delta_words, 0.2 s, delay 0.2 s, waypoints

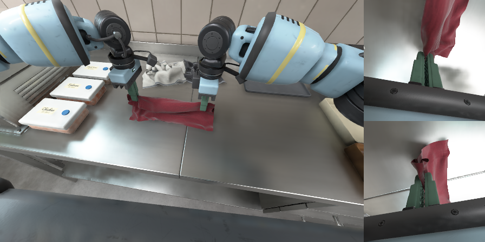R 74 329 316, -2 100 -5, -16 -5 -99, 4. L -170 330 364, 0 100 -5, -18 -5 -98, 3. Base. Head 6 53. Camera 392, 0 79 61, 100 0 0

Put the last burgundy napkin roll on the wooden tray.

R away 3 ccw 1 close 4 L up 1 away 4 ccw 1 close 3 B501500500 E499500
